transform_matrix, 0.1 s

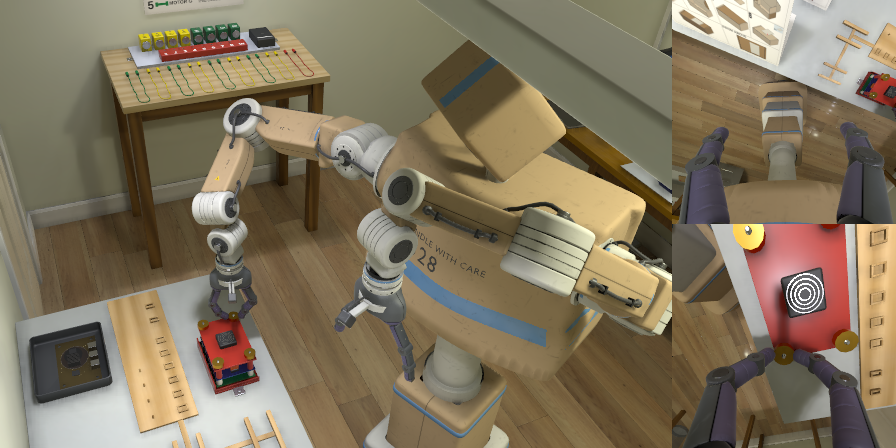R 201 -480 914, -1 1 -100, 76 -65 -1, 20, tips 0 -18 146, 0 18 146. L 284 -21 1233, 0 0 -100, 0 -100 0, 126, tips 0 75 146, 0 -74 147. Base. Camera 915 409 2095, -60 -50 -62, -67 74 5
right matrix: 0.647 0.762 -0.007 0.201 0.762 -0.647 0.007 -0.480 0.001 -0.009 -1.000 0.914; gripper: 0.020; thumb: 0.000 -0.018 0.146; index: 0.000 0.018 0.146
left matrix: 1.000 0.000 -0.002 0.284 0.000 -1.000 0.002 -0.021 -0.002 -0.002 -1.000 1.233; gripper: 0.126; thumb: 0.000 0.075 0.146; index: 0.000 -0.074 0.147
base: 0.000 0.000 0.000

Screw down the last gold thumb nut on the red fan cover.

right matrix: 0.646 0.764 -0.005 0.201 0.764 -0.646 0.005 -0.481 0.001 -0.007 -1.000 0.916; gripper: 0.004; thumb: 0.000 -0.009 0.143; index: 0.000 0.004 0.141
left matrix: 1.000 0.000 -0.001 0.284 0.000 -1.000 0.002 -0.021 -0.001 -0.002 -1.000 1.233
